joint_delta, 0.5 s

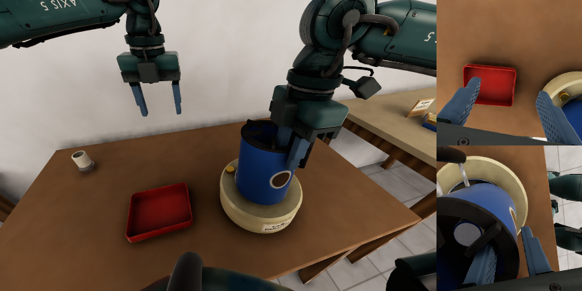R joints 120 52 -91 123 -59 97 -23, 323 -176 225, -6 4 -100, -99 -11 5, 30. L joints 117 18 -97 74 -66 99 -123, 496 69 257, 0 1 -100, 0 -100 -1, 69. Torso joints 262. Base. Head -9 39. Camera 114 -13 441, 77 -12 -63, -15 -99 0

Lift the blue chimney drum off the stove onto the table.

R485506494517482485504500 L500500500500500500500501 B500500500
